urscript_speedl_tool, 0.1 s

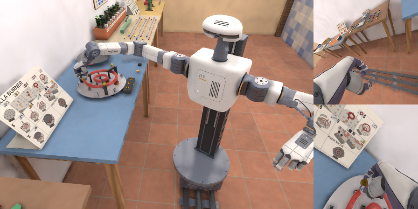R -488 682 1126, 0 100 0, -100 0 9, 11, tips 15 29 125, 15 65 125, 6 44 65, -10 43 57, -22 41 52. L 431 596 412, -1 100 1, 83 0 55, 25, tips 15 -27 124, 24 -67 126, 7 -67 126, -10 -40 66, -21 -40 60. Base. Camera 819, 0 63 78, 100 1 0

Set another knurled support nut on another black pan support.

speedl(in_tool([-0.088, 0.074, -0.005, -0.05, -0.04, 0.65]), a=5) # right
rq_move(255) # right
set_thumb([0.000, 0.000, 0.000]) # right
set_index([0.000, 0.000, 0.000]) # right
set_middle([0.000, 0.000, 0.000]) # right
set_ring([0.000, 0.000, 0.000]) # right
set_little([0.000, 0.000, 0.000]) # right
speedl(in_tool([0.000, 0.000, 0.000, 0.00, 0.00, 0.00]), a=5) # left
rq_move(189) # left
set_thumb([0.000, 0.000, 0.000]) # left
set_index([0.000, 0.000, 0.000]) # left
set_middle([0.000, 0.000, 0.000]) # left
set_ring([0.000, 0.000, 0.000]) # left
set_little([0.000, 0.000, 0.000]) # left
set_base([0.000, 0.000, 0.00])
